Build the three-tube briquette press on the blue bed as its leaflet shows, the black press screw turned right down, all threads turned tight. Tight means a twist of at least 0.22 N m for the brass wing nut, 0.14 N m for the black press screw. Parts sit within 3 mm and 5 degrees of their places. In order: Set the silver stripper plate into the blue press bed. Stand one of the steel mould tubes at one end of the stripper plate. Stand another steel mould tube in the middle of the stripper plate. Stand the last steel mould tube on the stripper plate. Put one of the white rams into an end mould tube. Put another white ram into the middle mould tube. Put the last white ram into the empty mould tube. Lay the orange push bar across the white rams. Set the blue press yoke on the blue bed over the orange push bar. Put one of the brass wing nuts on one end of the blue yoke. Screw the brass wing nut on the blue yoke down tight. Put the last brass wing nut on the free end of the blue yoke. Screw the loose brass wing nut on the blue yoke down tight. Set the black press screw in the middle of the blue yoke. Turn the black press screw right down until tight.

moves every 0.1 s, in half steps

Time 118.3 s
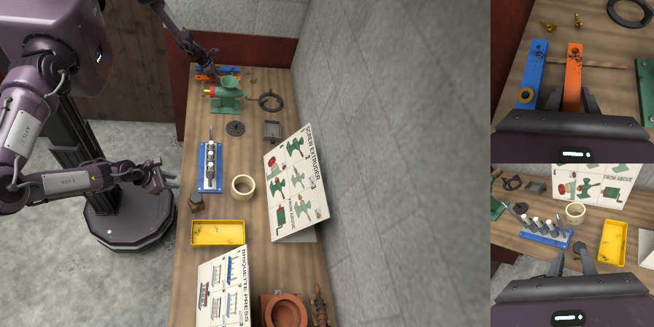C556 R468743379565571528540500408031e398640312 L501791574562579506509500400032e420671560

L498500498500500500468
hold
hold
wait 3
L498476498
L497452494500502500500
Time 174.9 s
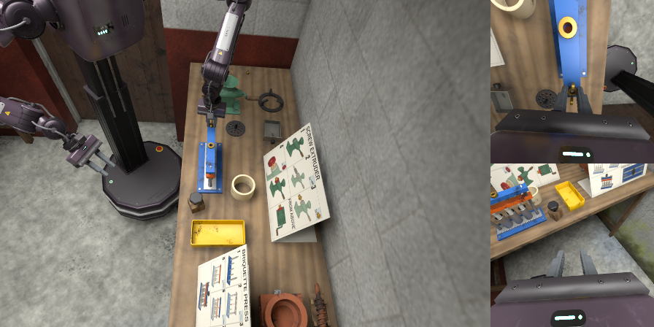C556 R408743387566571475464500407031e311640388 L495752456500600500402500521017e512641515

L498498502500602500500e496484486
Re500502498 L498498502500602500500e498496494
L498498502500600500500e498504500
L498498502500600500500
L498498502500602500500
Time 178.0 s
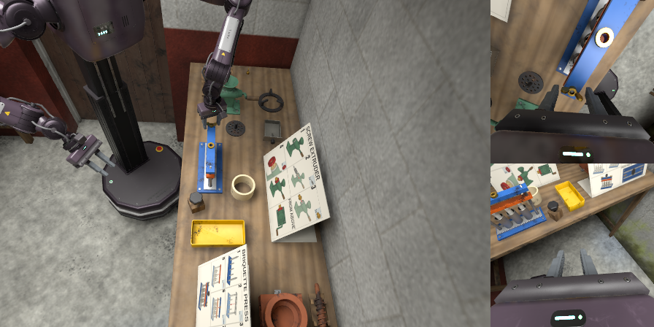C556 R408743387566571475464500407031e311640388 L494752456500600500414500448052e512649519

L500498502500398498500
L498500502500400500500
L500500502498400500500
L500500502500398500500
L498500504500398500500e498510502
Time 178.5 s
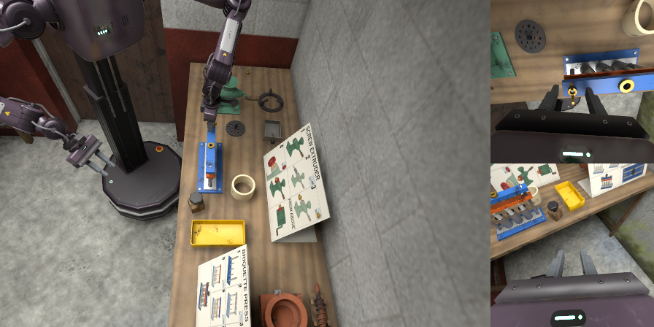C556 R408743387566571475464500407031e311640388 L494752456500600500496500400052e511655522

L500498502500400500500
L500498502500400500500
L500500502500398500500
L500500502500398500500
L500498504500400500500e500500498
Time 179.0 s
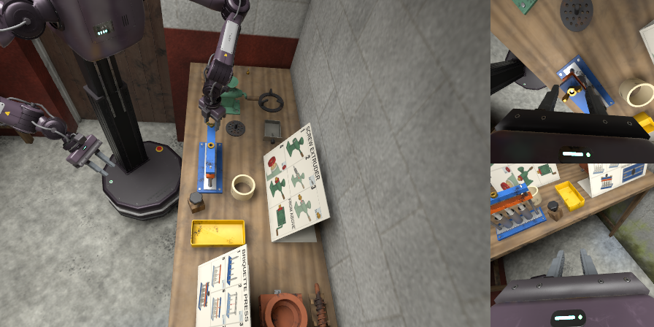C556 R408743387566571475464500407031e311640388 L495752456500600500581500441052e510659523

L498498502500400500500
L498498502500406500500e498506498
L498500502500442500500
L500500502500480500500
hold
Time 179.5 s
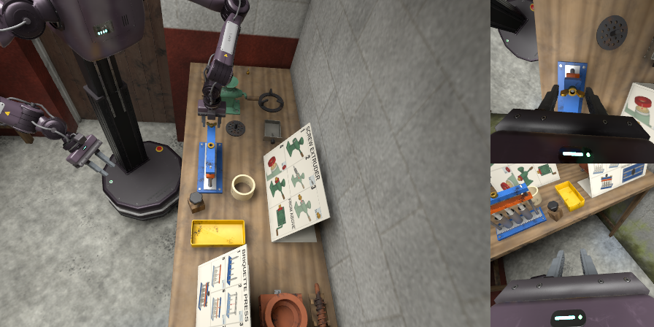C556 R408743387566571475464500407031e311640388 L494752456500600500600500502052e510659523

L500498504500500500460
L500498504500502500460
L500498502498502500460
hold
L498500502500500500460
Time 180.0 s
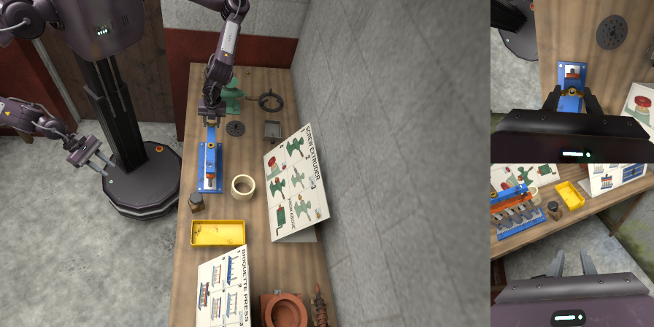C556 R408743387566571475464500407031e311640388 L495752456500600500600500502043e510659524

L500500502500500500490
L500500502500500500490
L500500502500500500490
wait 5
L500500502500542500500
L500500502500586500500e504484490
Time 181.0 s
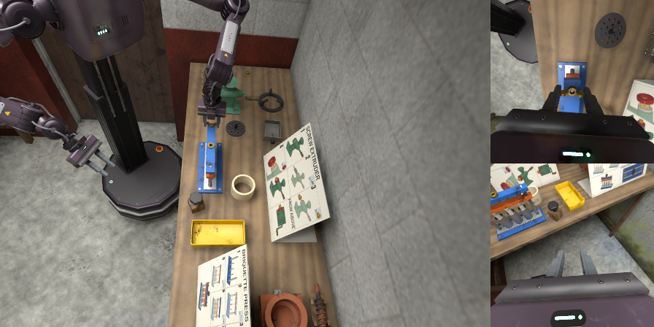C556 R408743387566571475464500407031e311640388 L495752456500600500599500488043e510659523

L500500502500600500500
L500500502500602500500
L500500502500602500500
L500500502500600500500
L500500502500600500500e504478488
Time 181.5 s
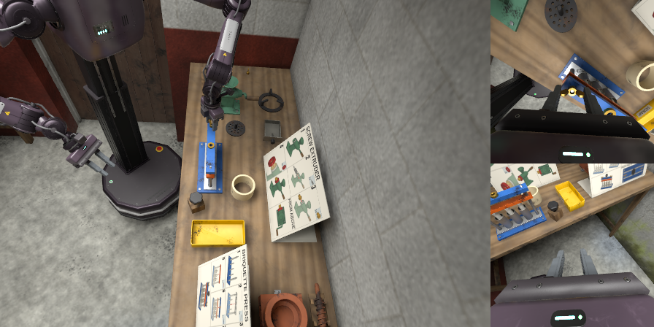C556 R408743387566571475464500407031e311640388 L494752456500600500546500411043e511655522

L500500502500602500500
L500500502500600498500
L500500502500600500500
L500498502500602500500
L500498502500602500500e502478488
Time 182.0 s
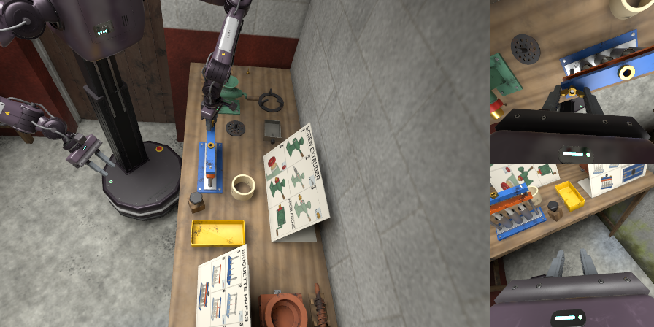C556 R408743387566571475464500407031e311640388 L494752456500600500452500412043e512649519

L500498502500600500500
L500498502500600498500
L500498502500602498500
L500498502500602500500e501476484
L500498502500600500500
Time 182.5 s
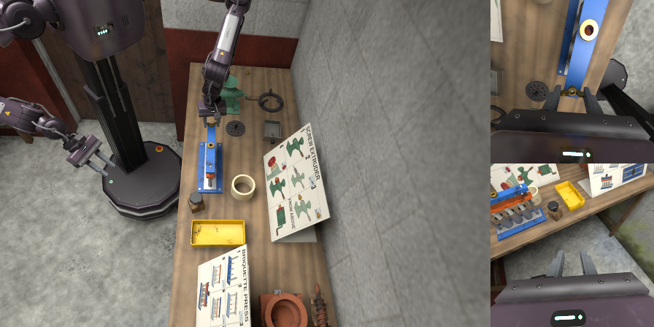C556 R408743387566571475464500407031e311640388 L495752456500600500400500491043e512643516

L500498502500600498500
L498498502500602498500
L498498502500602500500
Re502502500 L498498502500600500500e498492492
L498498502500600500500
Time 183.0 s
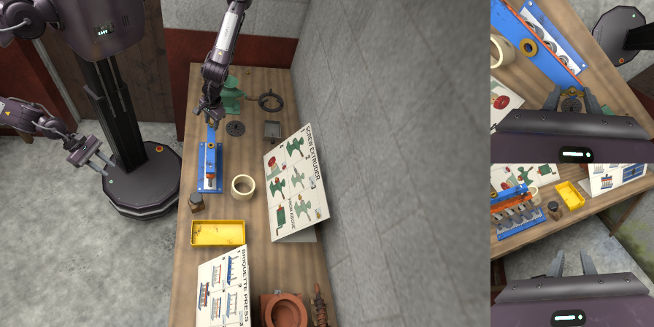C556 R408743387566571475464500407031e311640388 L495752456500600500436500577043e512639513

L498498502500602500500
L498498502500594500500
L498498502500558500500
hold
hold
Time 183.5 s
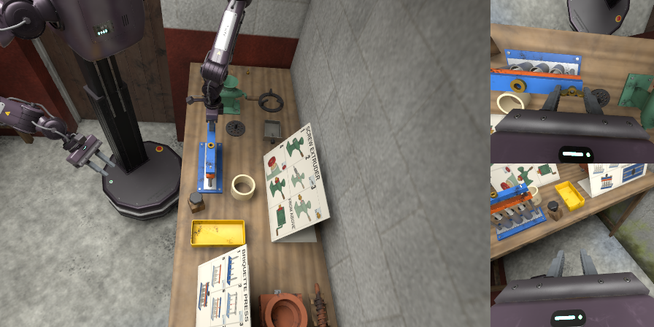C556 R408743387566571475464500407031e311640388 L495752456500600500496500600043e512635511

hold
L498498502500500500510
L498498502500500500509
hold
hold
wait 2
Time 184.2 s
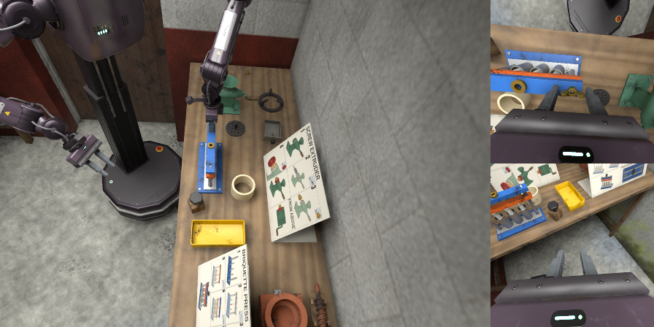C556 R408743387566571475464500407031e311640388 L494752456500600500496500600052e512635511

L502500504500476500500
L502500504500434500500
L500500504500408500500
L500498504500400498500
L500498502500398498500
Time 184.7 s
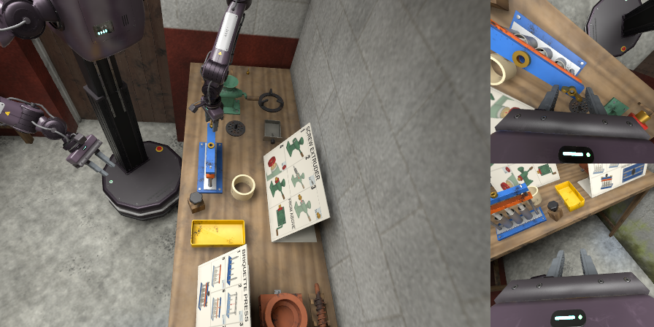C556 R408743387566571475464500407031e311640388 L494752456500600501439500579052e512640514

L500500502498398500500
L500500502498398500500e500518508
L500498502500400500500
L500498502500400500500
L500500504500398500500
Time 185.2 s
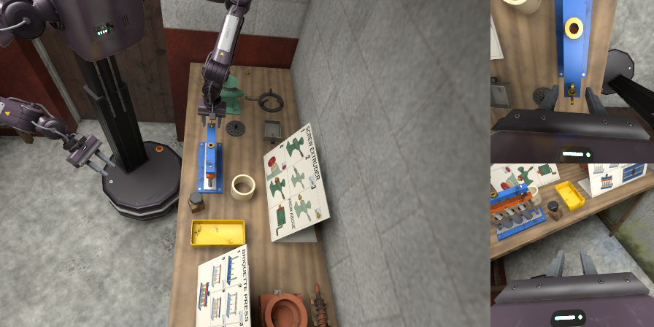C556 R408743387566571475464500407031e311640388 L495752456500600500400500493052e512646517

L498500504498398500500
L498500502498398500500
L500498502500398500500e498514502
L500498502500400500500
L498500502500400500500
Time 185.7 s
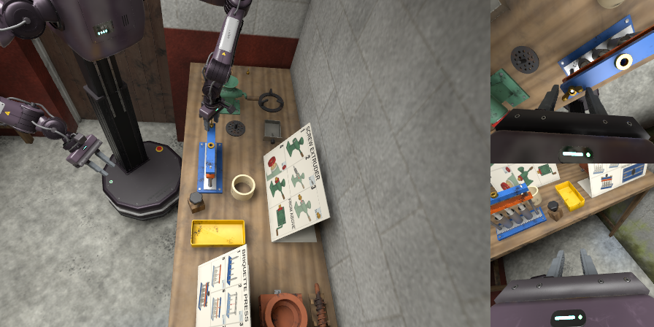C556 R408743387566571475464500407031e311640388 L494752456500600500451500413052e512651520

L500500504500398500500
L500498502500398500500
L500498502500398500500
L500500502500400500500e498510502
L500500504500400500500
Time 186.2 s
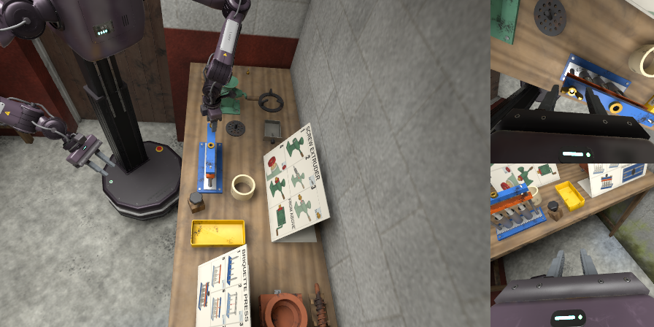C556 R408743387566571475464500407031e311640388 L495752456500600500537500407052e511656522

L500498502500398500500
L498500502500398500500
L498500502500400500460e498508500
L500498502500398500460e502494496
L500498502500422500460
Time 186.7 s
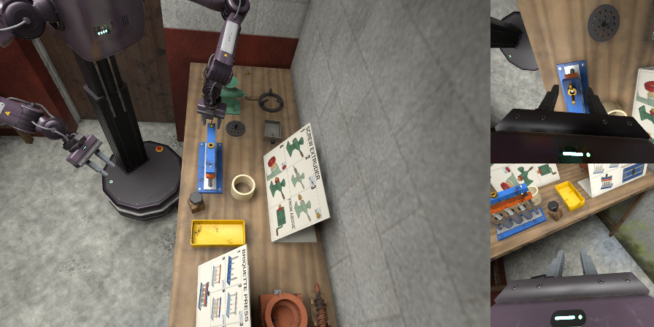C556 R408743387566571475464500407031e311640388 L495752456500600500599500489052e510658523

L498498502500464500500
L498500502500492500467
hold
L500500502498500500491
L500500504498500500492
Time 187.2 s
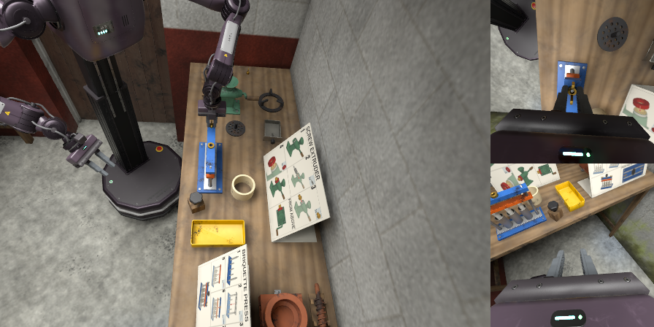C556 R408743387566571475464500407031e311640388 L495752456500600500600500505017e510659523

L500500504500500500492
hold
hold
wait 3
L500500502500544500500
L500500502500588500500
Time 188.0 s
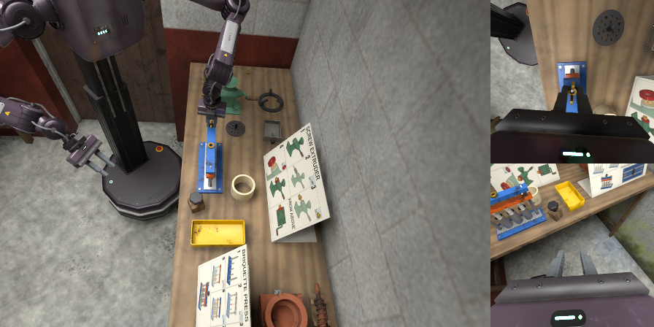C556 R408743387566571475464500407031e311640388 L495752456500600500598500482017e510658523

L500500502500602500500e504480488
L500500502500602500500
L500500502500602500500
L500500502500602500500
L500498502500602500500
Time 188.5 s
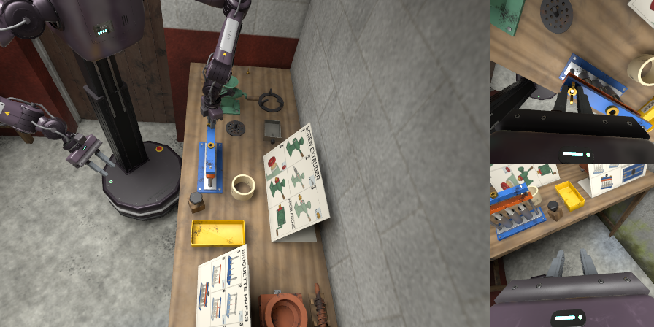C556 R408743387566571475464500407031e311640388 L494752456500600500539500408017e511654521

L500498502500602500500e503480484
L500498502500602498500
L500498502500602498500
L500498502500602500500
L500498502500602500500e502476486
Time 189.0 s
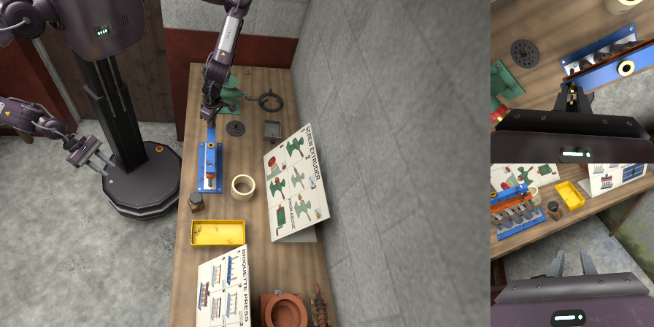C556 R408743387566571475464500407031e311640388 L494752456500600500445500417017e512649519

L500498502500602500500
L500498502500602500500
L500498502500602500500
L500498502500602500500
L500498502500602500500e499472480
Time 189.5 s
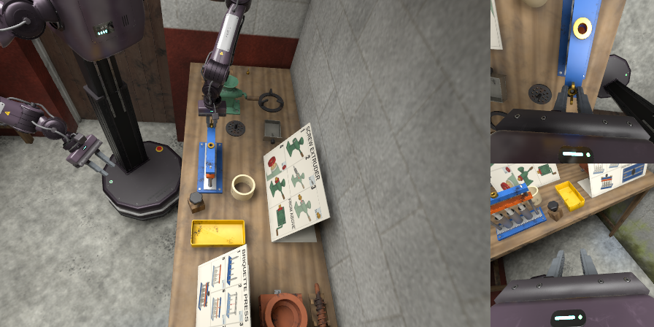C556 R408743387566571475464500407031e311640388 L495752456500600500400500500017e512643516

L498498502500602500500
L498498502500602500500
Re500500500 L498498502500602500500e500496494
L498498502500602500500
L498498502500602500500
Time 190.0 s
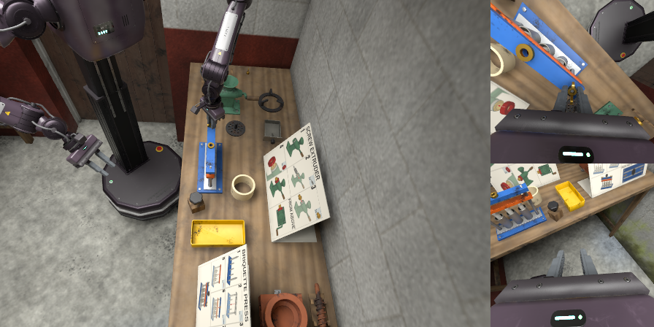C556 R408743387566571475464500407031e311640388 L495752456500600500445500584017e512638513

L498498502500602500500
L498498502500594500500
L498498502500558500500
L498498502500520500500
hold
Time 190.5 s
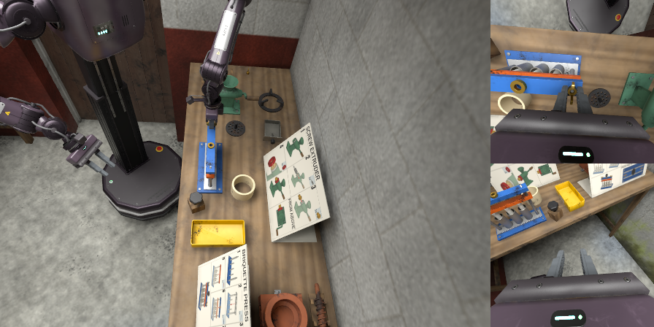C556 R408743387566571475464500407031e311640388 L495752456500600500498500600017e511634510

hold
L498498502500500500535
hold
hold
hold
hold
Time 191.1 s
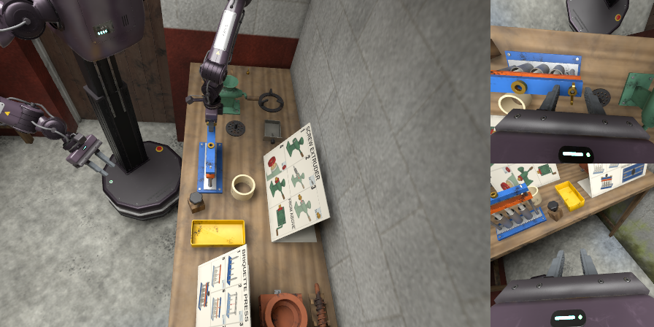C556 R408743387566571475464500407031e311640388 L494752456500600500498500600052e511634510

hold
L502498504500492500500
L500498504500456500500
L500500504500418500500
L500500504500402500500
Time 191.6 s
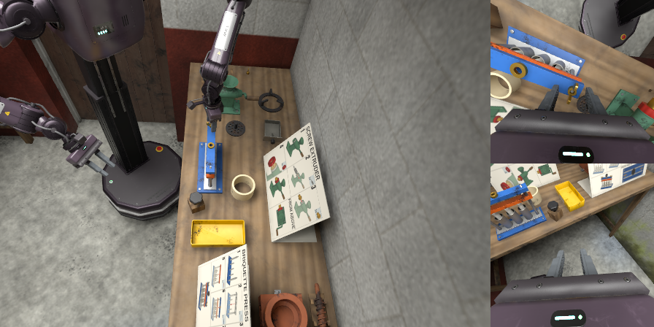C556 R408743387566571475464500407031e311640388 L494752456500600501456499590052e512637512

L500500502498400500500
L500500502498398500500
L500498502500398500500
L500498504500398500500e500518508
L500500502500400500500
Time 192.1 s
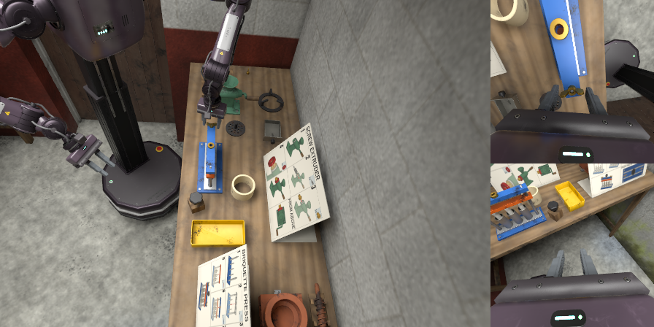C556 R408743387566571475464500407031e311640388 L494752456500600500401500513052e512643516

L500500502500400500500
L500500504500398500500
L500498502500398500500
L500498502500400500500e498518504
L498500502500400498500
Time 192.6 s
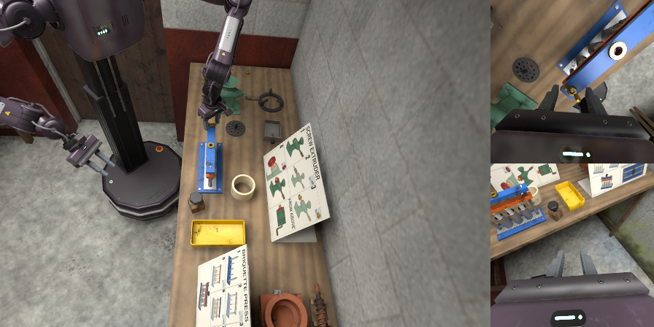C556 R408743387566571475464500407031e311640388 L495752456500600500433500425052e512649519

L500500504500400498500
L500500504500398500500e498514506
L500498502500398500500
L498498500498400500500
L498500504498400500500
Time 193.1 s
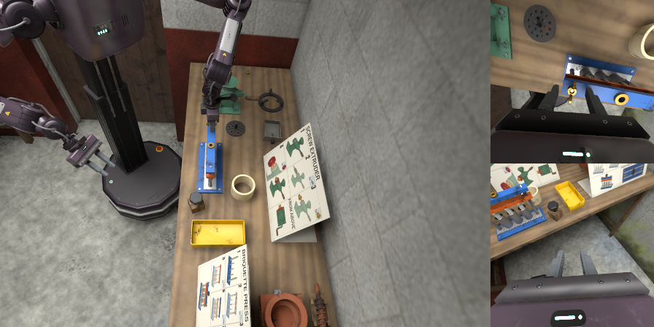C556 R408743387566571475464500407031e311640388 L494752456500600500525500403052e511654521

L500500504500398500500
L500500502500398500500e498512500
L500498502500400500500
L500498502500400500500
L500500504500398500500
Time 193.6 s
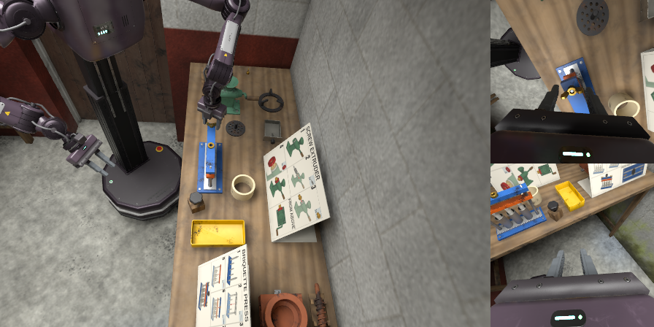C556 R408743387566571475464500407031e311640388 L495752456500600500594500467052e510658523

L498500502500406500500e500498496
L498498502500442500500
hold
hold
L500500502500500500460
L500500504500500500460
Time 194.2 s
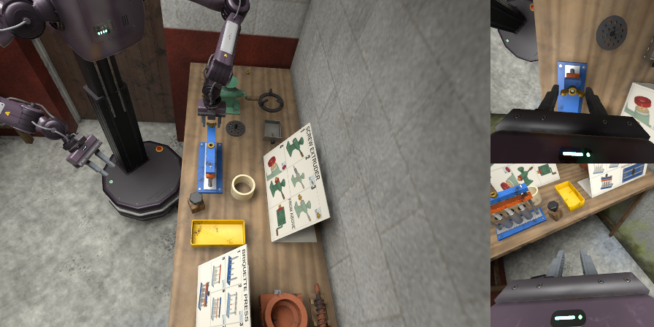C556 R408743387566571475464500407031e311640388 L494752456500600500600500502052e510658523

L500498504498500500460
hold
L500498502500500500490
L500498502500500500490
L500498502500500500490
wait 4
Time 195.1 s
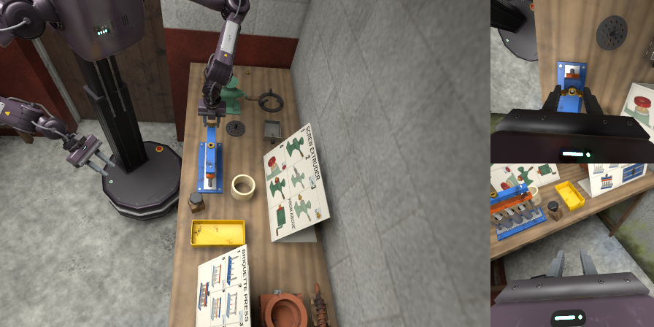C556 R408743387566571475464500407031e311640388 L495752456500600500600500502043e510658523

L500498502500542500500e502490492
L500498502500584500500
L498498502500598500500
L498498502500598500500e504480488
L498498502500598500500
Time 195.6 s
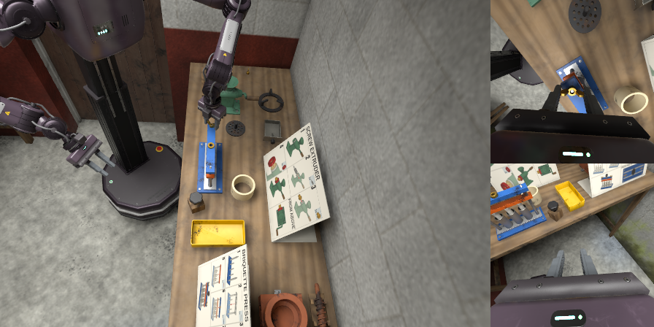C556 R408743387566571475464500407031e311640388 L495752456500600500578500437043e511654522

L498498502500598500500
L498498502500598500500
L498498502500600500500
L498498502500600500500e502480486
L498498502500598500500
